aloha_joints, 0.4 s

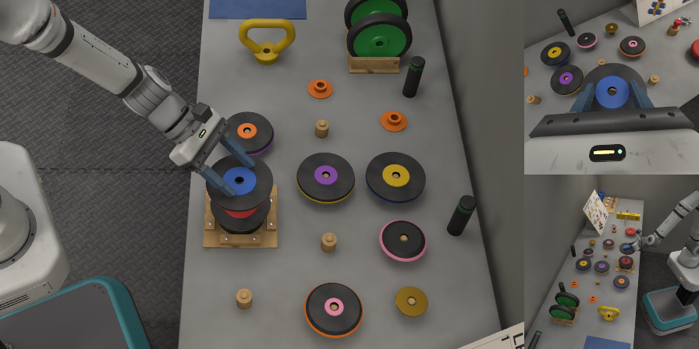R joints 2 11 136 -97 37 -44, 509 -152 1042, 47 -62 -63, -80 -60 0, 61. Torso joints 516. Camera 256 -772 2041, 24 50 -83, 90 -43 0
[0.039, 0.186, 2.381, -1.694, 0.653, -0.761, 0.55, 0.516]

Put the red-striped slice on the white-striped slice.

[-0.012, 0.222, 2.381, -1.723, 0.669, -0.696, 0.46, 0.516]
